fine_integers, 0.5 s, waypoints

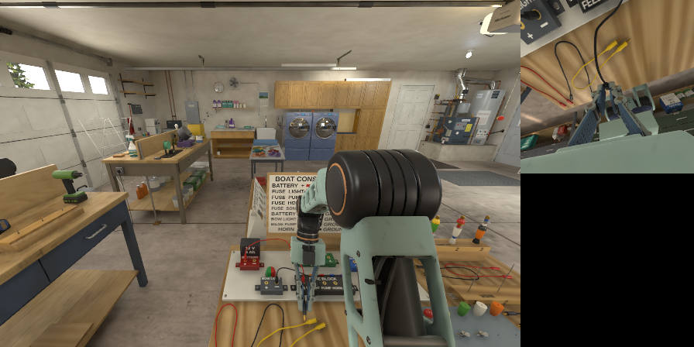R 400 7 138, -38 5 -92, -13 -99 0, 11. Base. Camera 13 136 683, 94 1 -34, 1 -100 0
39997,724,13807,-30497,1953,6146,1060,0,0,0

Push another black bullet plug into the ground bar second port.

54644,-4752,16467,-31355,991,-2715,539,4,-3,3
